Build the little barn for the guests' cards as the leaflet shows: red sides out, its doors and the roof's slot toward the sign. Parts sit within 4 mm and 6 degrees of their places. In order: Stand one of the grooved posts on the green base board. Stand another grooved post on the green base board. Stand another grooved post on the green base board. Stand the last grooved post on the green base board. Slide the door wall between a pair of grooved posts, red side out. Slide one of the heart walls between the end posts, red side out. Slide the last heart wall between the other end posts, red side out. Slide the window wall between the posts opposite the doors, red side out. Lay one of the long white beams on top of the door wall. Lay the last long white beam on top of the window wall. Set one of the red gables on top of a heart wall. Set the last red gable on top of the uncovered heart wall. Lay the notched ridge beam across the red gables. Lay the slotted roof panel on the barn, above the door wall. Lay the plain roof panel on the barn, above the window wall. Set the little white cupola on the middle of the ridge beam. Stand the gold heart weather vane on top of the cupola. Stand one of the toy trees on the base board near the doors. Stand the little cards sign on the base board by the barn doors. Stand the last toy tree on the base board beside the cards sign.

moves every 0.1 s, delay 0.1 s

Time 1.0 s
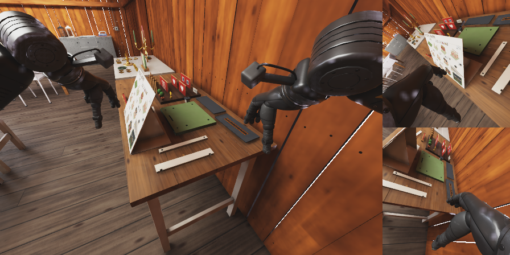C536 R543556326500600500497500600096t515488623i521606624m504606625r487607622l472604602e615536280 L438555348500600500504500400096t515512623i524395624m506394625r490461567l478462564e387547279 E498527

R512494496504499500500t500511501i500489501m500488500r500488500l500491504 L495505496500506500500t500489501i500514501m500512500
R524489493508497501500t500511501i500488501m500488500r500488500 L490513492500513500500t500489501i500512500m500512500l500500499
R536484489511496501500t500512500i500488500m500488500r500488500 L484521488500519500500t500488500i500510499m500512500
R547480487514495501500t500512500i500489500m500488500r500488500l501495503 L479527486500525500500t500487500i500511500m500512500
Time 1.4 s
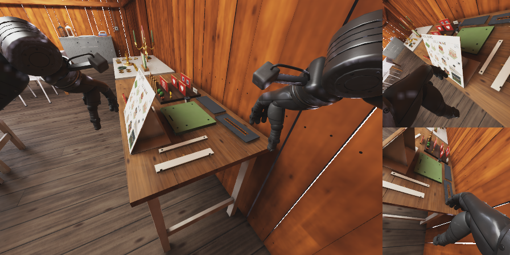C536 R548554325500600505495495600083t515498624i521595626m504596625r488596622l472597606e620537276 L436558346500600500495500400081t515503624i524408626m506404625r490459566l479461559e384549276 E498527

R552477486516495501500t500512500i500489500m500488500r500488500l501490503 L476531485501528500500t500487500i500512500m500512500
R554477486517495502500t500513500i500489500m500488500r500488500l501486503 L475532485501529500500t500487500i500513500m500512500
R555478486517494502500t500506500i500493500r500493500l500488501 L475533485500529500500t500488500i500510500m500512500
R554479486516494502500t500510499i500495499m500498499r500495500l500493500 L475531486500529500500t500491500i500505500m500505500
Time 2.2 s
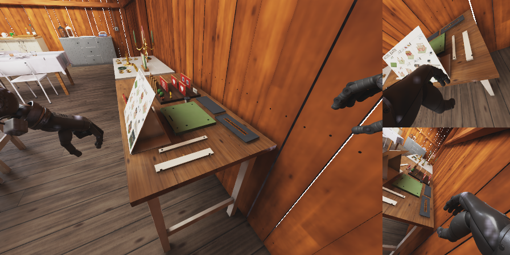C536 R587538317491589545483454587046t515516624i521577625m504577625r488577622l473580609e639553229 L418582336500600500430500428039t515481624i524427625m506426625r490459566l478461559e371562255 E498527

R507497499t500502500i500498500m500499500 Lt500498500i500501500m500501500r500501500l501500500
Rt500495501i500502500 Lt501491498i500504499m500505499r500500499l501500499
Lt499507502i501495501m500497501r500500501l500500501
hold
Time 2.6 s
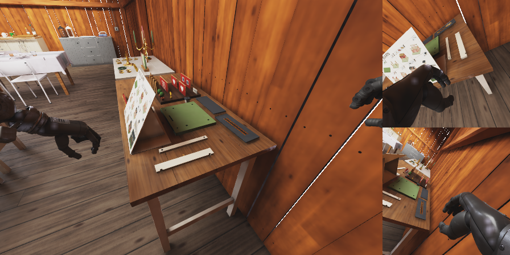C536 R591536316490587549482450585036t515523624i521572625m504574625r488575622l473577609e639554224 L416584335501600500424501435025t516472623i524432624m506431624r490460565l479461559e370563254 E498527

Li500496501
L500500499t500503500
R499499499
L500499499
hold
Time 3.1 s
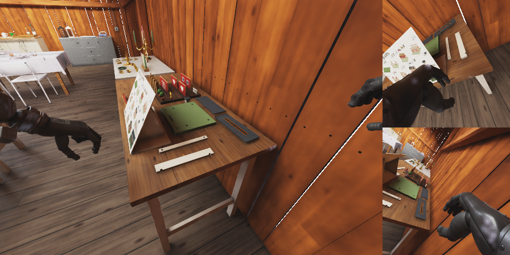C536 R591536316490587549482450585040t515520624i521574625m504574625r488575622l473577609e639554224 L416584335500600500424500435036t515479624i524428625m506428625r490460566l479461559e370563254 E498527

hold
R500499499
hold
R500498499 L500499499
R500494498e500496498 L500494499e501496500
R500487498501499500500e500487495 L500487499501500501500e502493500
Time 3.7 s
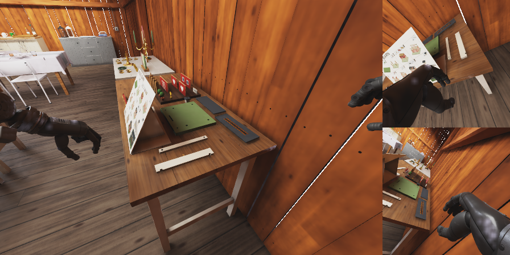C536 R591536316490587549482450585040t515520624i521574625m504574625r488575622l473577609e639554224 L416584335500600500424500435036t515479624i524428625m506428625r490460566l479461559e370563254 E498527

R500480497e500477492 L500479499e504489501
R500475498e500473495 L500475498e506488502
R500470498e500471499 L500470499e507485504
R500474500e500473498 L499474499e506484502
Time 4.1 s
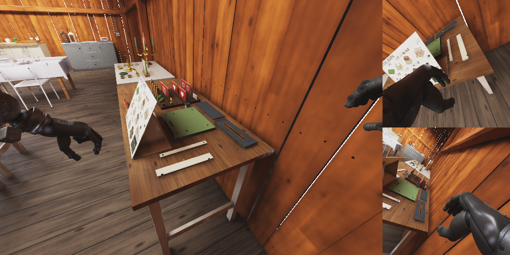C534 R591535320490586550482449584040t515520624i521574625m504574625r488575622l473577609e639552227 L416583339500600501424500435036t515479624i524428625m506428625r490460566l479461559e372566259 E498527

R499478500e500475497 L500478500e505483501
R499478500e500476497 L500479500e505483500
R500478500e500476497 L500478500e505482501
R500479500e500476497 L500479500e505482500
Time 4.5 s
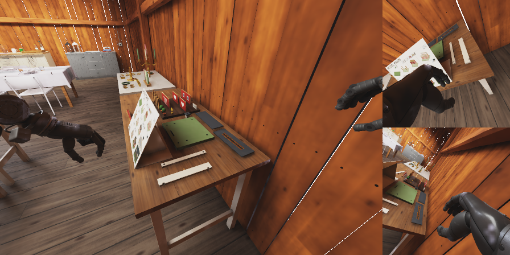C532 R590536325490586550481449584040t515520624i521574625m504574625r488575622l473577609e639552231 L416584344500600501424500435036t515479624i524428625m506428625r490460566l479461559e374569265 E498527

R500478501e500476498 L500478500e505482501
R499477501e500475499 L499478501e505481501
R499479501e500476498 L500479500e505482500
R500478501e500475498 L500479500e505481501
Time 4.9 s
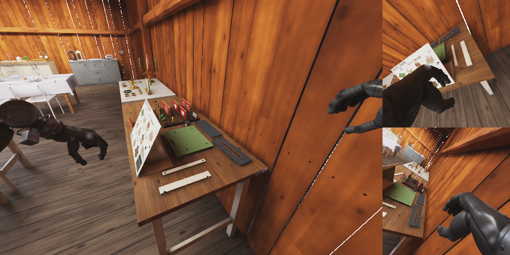C530 R590537329490586550481449584040t515520624i521574625m504574625r488575622l473577609e639554235 L415585348500600501424500435036t515479624i524428625m506428625r490460566l479461559e375572269 E498527

R500476501e500474498 L500477500e505480501
R500477501e500473498 L500477501e505481502
R500481500e500474495 L500482501499500500500e505483501
R500487500499500500500e500478493 L499487501e505489501
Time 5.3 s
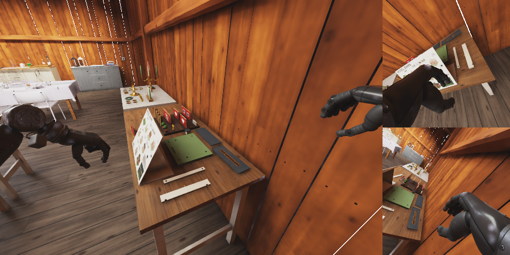C529 R590539333490586550481449584040t515520624i521574625m504574625r488575622l473577609e639554238 L415588352500600501424500435036t515479624i524428625m506428625r490460566l479461559e377575273 E498527

Re500487495 Le504497501
hold
R499499500
hold
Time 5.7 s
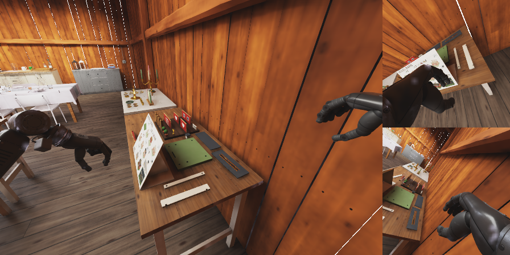C528 R590542335490587549481450585040t515520624i521574625m504574625r488575622l473577609e639554237 L415590353500600500424500435036t515479624i524428625m506428625r490460566l479461559e379578274 E498527

hold
R500498500
B500502499
B501508497
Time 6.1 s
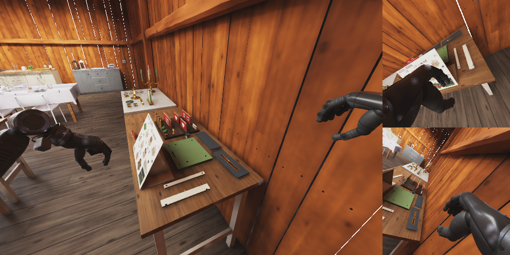C528 R590541335490587549481450585040t515520624i521574625m504574625r488575622l473577609e639554237 L415590353500600500424500435036t515479624i524428625m506428625r490460566l479461559e379578274 E498527

B502519494
B503530491
B503539488
B504547485
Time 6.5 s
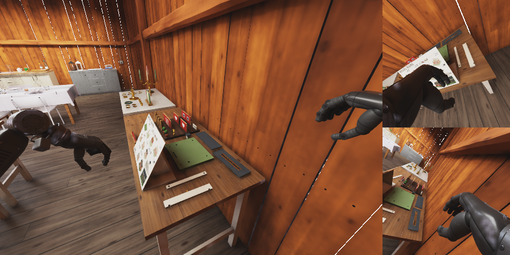C528 R589542335489587549482450585040t515520624i521574625m504574625r488575622l473577609e639554238 L414590353499600500424499435036t515479624i524428625m506428625r490460566l479461559e379578273 E498527

B505553483
B506558481
B506560480
B506562480
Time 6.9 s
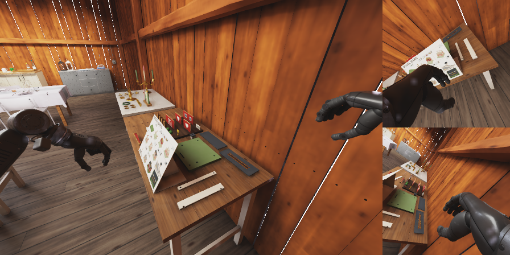C528 R590541335490587549481450585040t515520624i521574625m504574625r488575622l473577609e642554239 L415590353500600500424500435036t515479624i524428625m506428625r490460566l479461559e382578273 E498527

B506562480
B506559481
B506556482
B505550484
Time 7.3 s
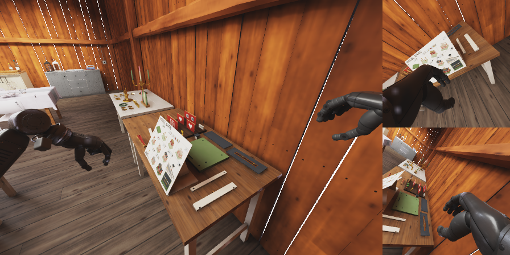C528 R590541335490587549481450585040t515520624i521574625m504574625r488575622l473577609e642554238 L415590353500600500424500435036t515479624i524428625m506428625r490460566l479461559e382578274 E498527

B504543486
B503534488
B502525492
B501515495
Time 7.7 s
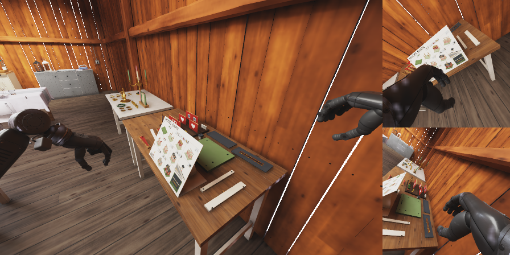C528 R590541335490587549481450585040t515520624i521574625m504574625r488575622l473577609e642554237 L416590353500600500424500435036t515479624i524428625m506428625r490460566l479461559e382578274 E498527

L503498499 B501506498
B503504497
B508510493
B513517487
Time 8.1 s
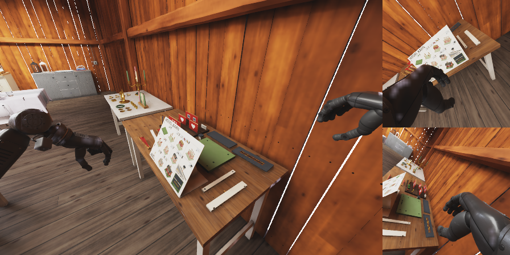C528 R590542335489587549482450585040t515520624i521574625m504574625r488575622l473577609e638554237 L415589353499600500424500435036t515479624i524428625m506428625r490460566l479461559e378578274 E498527

R493498503500500500500 B519523482
B523529478
B527535475
B532540471
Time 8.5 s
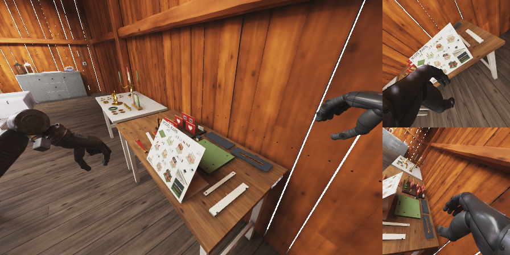C528 R589541335489586549482450584040t515520624i521574625m504574625r488575622l473577609e640554238 L414590353500600500424500435036t515479624i524428625m506428625r490460566l479461559e380578272 E498527

B536544466
B538546464
B541549462
B543551461
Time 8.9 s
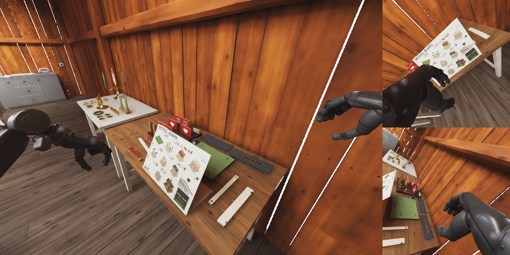C528 R590541335489586549482450584040t515520624i521574625m504574625r488575622l473577609e641554237 L415590353500600500424500435036t515479624i524428625m506428625r490460566l479461559e381578271 E498527

B544554459
B545555458
B545555458
B545554458
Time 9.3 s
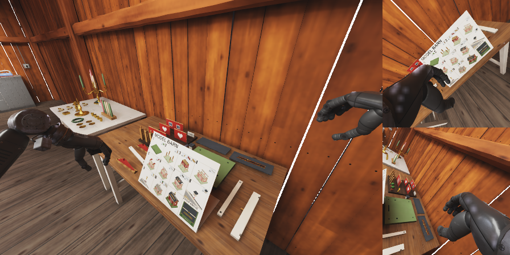C528 R590541335489586549482450585040t515520624i521574625m504574625r488575622l473577609e639554237 L415590353500600500424500435036t515479624i524428625m506428625r490460566l479461559e379578275 E498527

B544552459
B542550461
B539547464
B536544467
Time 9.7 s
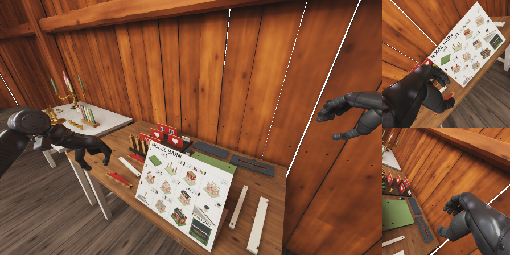C528 R590541335489587549482450585040t515520624i521574625m504574625r488575622l473577609e642554236 L415590353500600500424500435036t515479624i524428625m506428625r490460566l479461559e382578270 E498527

B533540469
B528535473
B525531477
B519525482
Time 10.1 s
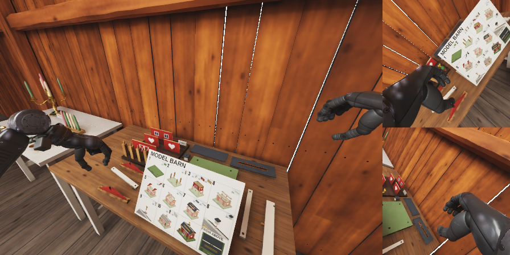C528 R590541335489587549482450585040t515520624i521574625m504574625r488575622l473577609e640554236 L415590353500600500424500435036t515479624i524428625m506428625r490460566l479461559e380578274 E498527

B515519486
B509512490
B505506495
B504502498
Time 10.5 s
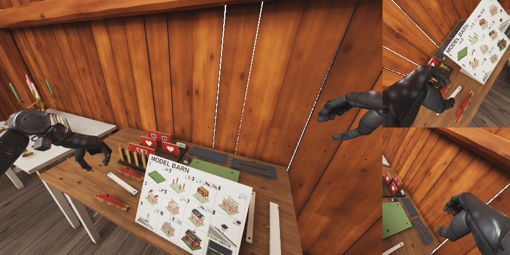C528 R590541334489587549482450585040t515520624i521574625m504574625r488575622l473577609e640554236 L416590353500600500424500435036t515479624i524428625m506428625r490460566l479461559e380578273 E498527

B511502496
B522505492
B534508488
B543511485
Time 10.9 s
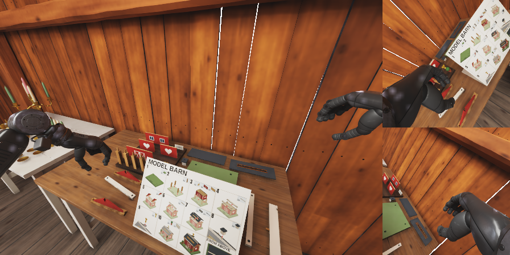C528 R590541336489586550482449584040t515520624i521574625m504574625r488575622l473577609e638554240 L415589354499600501424500435036t515479624i524428625m506428625r490460566l479461559e378578277 E498527

B550513482
B556514480
B559514479
B561514478
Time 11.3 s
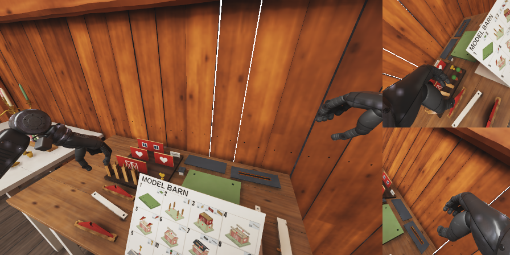C528 R590541335489586549482450585040t515520624i521574625m504574625r488575622l473577609e639554237 L415590353500600500424500435036t515479624i524428625m506428625r490460566l479461559e379578275 E498527

B560513478
B560513479
B554513481
B550512482
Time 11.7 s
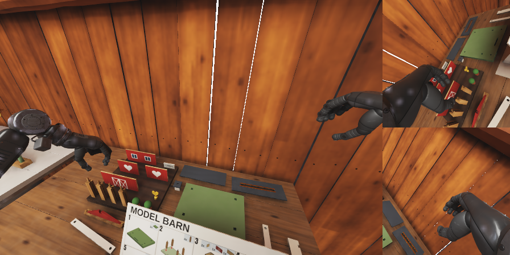C528 R590541335489587549482450585040t515520624i521574625m504574625r488575622l473577609e640554234 L415590353500600500424500435036t515479624i524428625m506428625r490460566l479461559e379578270 E498527

B542510484
B533508488
B522506492
B512503496
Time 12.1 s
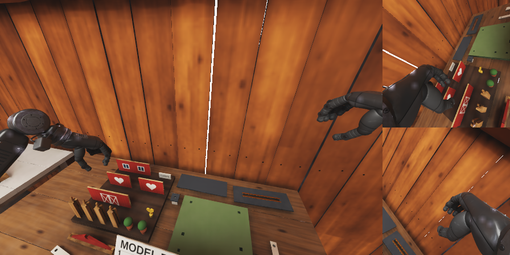C529 R590541334489587549482450585040t515520624i521574625m504574625r488575622l473577609e640554234 L415590352500600499424499435036t515479624i524428625m506428625r490460566l479461559e379578271 E498527

hold
hold
hold
hold
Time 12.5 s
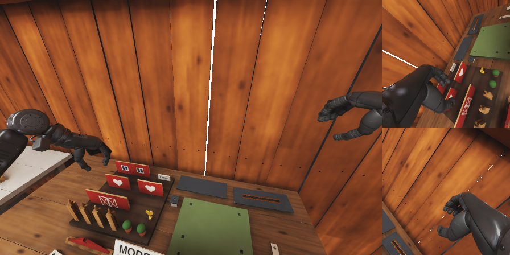C528 R590541334489586549482449584040t515520624i521574625m504574625r488575622l473577609e638554237 L415589353500600500424500435036t515479624i524428625m506428625r490460566l479461559e378578275 E498527

hold
hold
hold
hold
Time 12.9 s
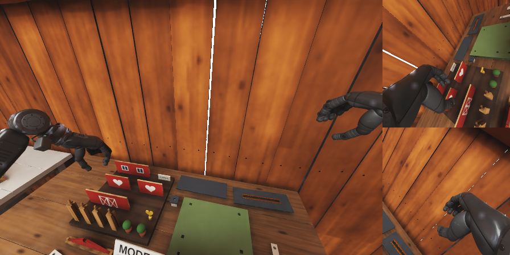C528 R590541335489587549482450585040t515520624i521574625m504574625r488575622l473577609e639554237 L415590353500600500424500435036t515479624i524428625m506428625r490460566l479461559e379578274 E498527

hold
L498503498500503500500
L494508497500508500500
L489516494500515500500
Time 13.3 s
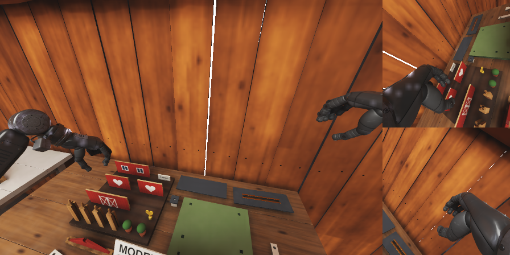C528 R590541335489586549482450585040t515520624i521574625m504574625r488575622l473577609e639554237 L415591353500600500422500437036t515479624i524428625m506428625r490460566l479461559e379578274 E498527

L484523492500520500500
L480528489500524500500
L478530488500527500500
L478531487500528500500
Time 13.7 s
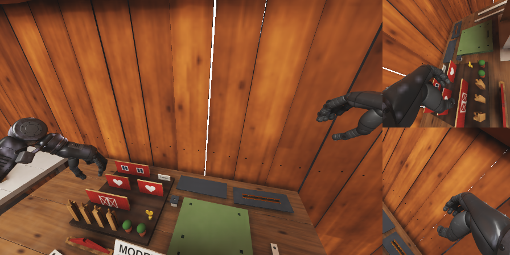C528 R590541335489586549482450585040t515520624i521574625m504574625r488575622l473577609e639554237 L407602348500600500406500466036t515479624i524428625m506428625r490460566l479461559e379581273 E498527

L478531488500528500500
L478531488500527500500
L478531488500526500500
L481529489500522500500
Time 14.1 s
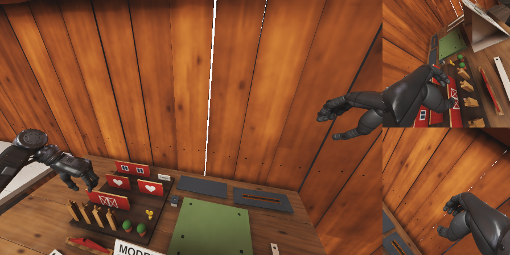C528 R590541335489586549482450585040t515520624i521574625m504574625r488575622l473577609e639554237 L400613344500600500400500498036t515479624i524428625m506428625r490460566l479461559e380583274 E498527

L486526492500517500500
L492519495500510501500
L496513497500505501500
L499506499
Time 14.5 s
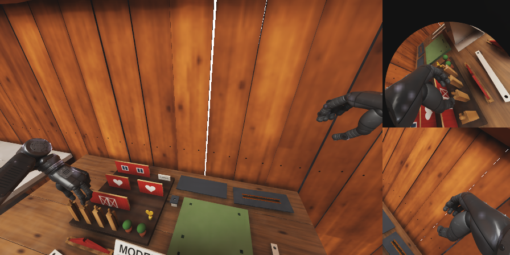C528 R590541335489587549482450585040t515520624i521574625m504574625r488575622l473577609e639554237 L395622341500600500402500518036t515479624i524428625m506428625r490460566l479461559e382584276 E498527

hold
hold
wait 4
L500499501
hold
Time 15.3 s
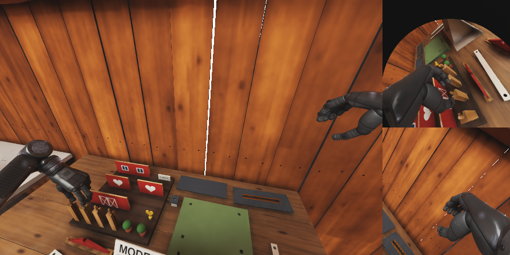C528 R590541335489586549482450585040t515520624i521574625m504574625r488575622l473577609e639554237 L395623341500600500402500519036t515479624i524428625m506428625r490460566l479461559e382585276 E498527

L500499500
hold
hold
Le497495499
Le494488498
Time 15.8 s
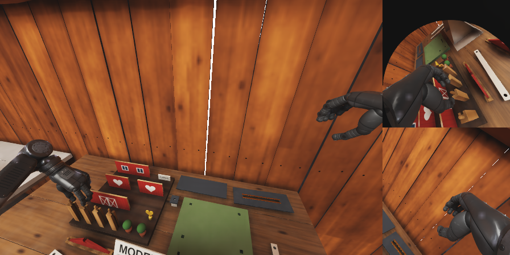C528 R590541335489586549482450585040t515520624i521574625m504574625r488575622l473577609e639554237 L395623341500600500402500519036t515479624i524428625m506428625r490460566l479461559e382585276 E498527

Le492484497
Le492483498
Le493483498
Le494483499
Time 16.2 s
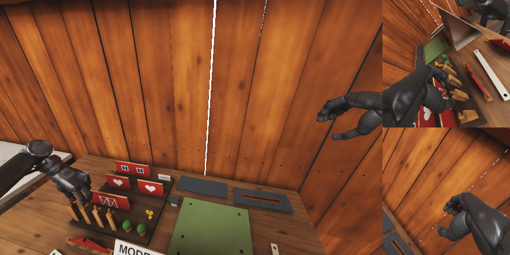C528 R590541335489587549482450585040t515520624i521574625m504574625r488575622l473577609e639554237 L395623341500600500402500519036t515479624i524428625m506428625r490460566l479461559e380579275 E498527

Le495483499
Le496484500
Le497484501
Le497483500
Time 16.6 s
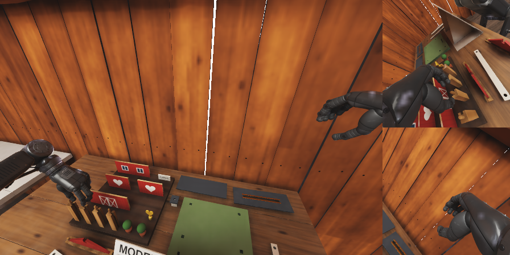C528 R590541335489586549482450585040t515520624i521574625m504574625r488575622l473577609e639554237 L395623341500600500402500519036t515479624i524428625m506428625r490460566l479461559e378573275 E498527

Le498484502
Le499485502
Le499484501
Le500483503
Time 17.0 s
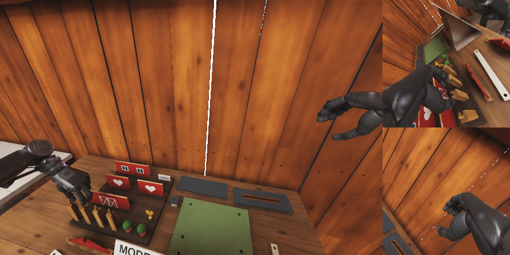C528 R590541335489586549482450585040t515520624i521574625m504574625r488575622l473577609e639554237 L395623342500600500402500519036t515479624i524428625m506428625r490460566l479461559e377565275 E498527

Le501484504
Re500499500
hold
L500500499
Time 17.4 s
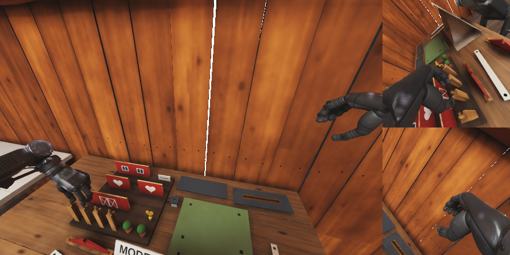C528 R590542335489587549482450585040t515520624i521574625m504574625r488575622l473577609e639554237 L395624342500600500402500519036t515479624i524428625m506428625r490460566l479461559e377561276 E498527

hold
hold
L500503500500501500500
L501506501
L501513501499502500500
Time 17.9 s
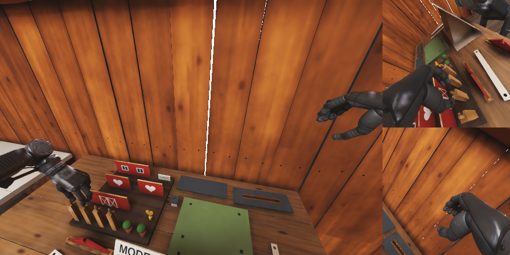C528 R590541335489586549482450585040t515520624i521574625m504574625r488575622l473577609e639554237 L394624341500600500402500519036t515479624i524428625m506428625r490460566l479461559e377561276 E498527

L501518501
L500522500
L500522500e504506505
L500519500
